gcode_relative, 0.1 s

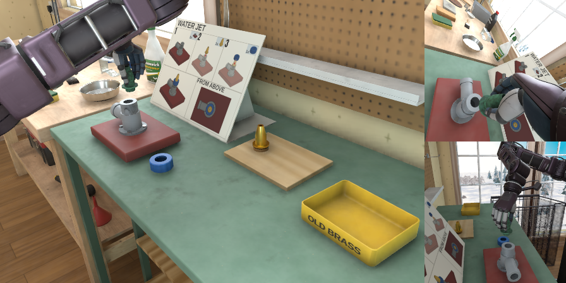R 531 -9 189, 1 0 -100, 91 42 1, 22, tips 13 23 104, 18 58 105, 3 58 105, -10 52 102, -23 53 92. Base. Camera -213 -718 515, 75 47 -47, 50 -87 -7

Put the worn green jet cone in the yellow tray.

G91 G1 X-5.6 Y-26.2 Z0.3 A0.0 B-0.2 C-2.4 S6.9
M100 (thumb) 0.0 -1.6 0.6
M100 (index) 0.8 1.6 1.1
